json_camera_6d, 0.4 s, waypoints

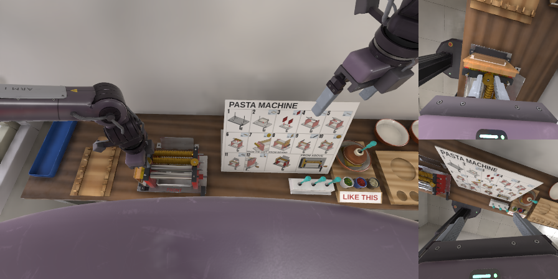R 277 -79 415, 0 45 89, 94 -31 16, 110. L -209 68 668, -1 46 89, -11 -88 45, 25. Base. Head 0 63. Camera 772, 0 -45 -89
{"right": {"position": [0.277, -0.079, 0.415], "rotation": [-0.343, -0.837, 0.425, 0.939, -0.306, 0.156], "gripper": 0.110}, "left": {"position": [-0.209, 0.068, 0.668], "rotation": [-0.993, 0.099, -0.058, -0.114, -0.885, 0.451], "gripper": 0.025}, "base": [0.000, 0.000, 0.000], "head": [-0.001, 1.099]}

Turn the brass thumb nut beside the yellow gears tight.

{"right": {"position": [0.277, -0.079, 0.415], "rotation": [-0.344, -0.837, 0.425, 0.939, -0.306, 0.156], "gripper": 0.110}, "left": {"position": [-0.209, 0.068, 0.668], "rotation": [-0.994, 0.097, -0.057, -0.112, -0.886, 0.449], "gripper": 0.040}, "base": [0.000, 0.000, 0.000], "head": [-0.001, 1.098]}
